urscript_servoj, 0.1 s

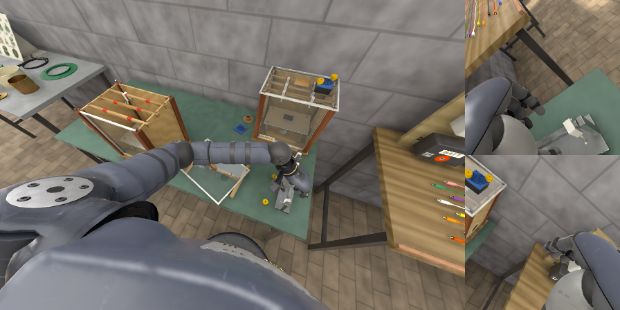R joints -7 125 28 103 111 -65 29, 496 -356 1274, 0 0 -100, 100 0 0, 96, tips 15 -12 123, 21 106 124, 4 106 125, -13 107 122, -28 104 102. L joints 48 13 -74 96 61 -62 -19, 395 -116 836, 0 0 -100, 2 100 0, 29, tips 15 -16 124, 15 -77 126, 6 -43 74, -10 -40 66, -22 -39 60. Torso joints 720. Base. Head 21 56. Camera 116 25 1419, 52 20 -83, 36 -93 0
servoj([-0.1214, 2.1763, 0.4833, 1.7901, 1.9390, -1.1369, 0.5025]) # right
rq_move(0) # right
set_thumb([0.015, -0.012, 0.123]) # right
set_index([0.021, 0.106, 0.124]) # right
set_middle([0.004, 0.106, 0.125]) # right
set_ring([-0.013, 0.107, 0.122]) # right
set_little([-0.028, 0.104, 0.102]) # right
servoj([0.8331, 0.2316, -1.2931, 1.6786, 1.0650, -1.0788, -0.3356]) # left
rq_move(178) # left
set_thumb([0.015, -0.016, 0.124]) # left
set_index([0.015, -0.077, 0.126]) # left
set_middle([0.006, -0.043, 0.074]) # left
set_ring([-0.010, -0.040, 0.066]) # left
set_little([-0.022, -0.039, 0.060]) # left
set_torso([0.720])
set_base([0.000, 0.000, 0.0000])
set_head([0.3650, 0.9845])

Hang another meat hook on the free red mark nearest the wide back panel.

servoj([0.8244, 0.2342, -1.2955, 1.6886, 1.0455, -1.0760, -0.3142]) # left
rq_move(183) # left
set_thumb([0.015, -0.019, 0.124]) # left
set_index([0.015, -0.074, 0.126]) # left
set_base([0.000, 0.000, -0.0001])
set_head([0.3631, 0.9845])
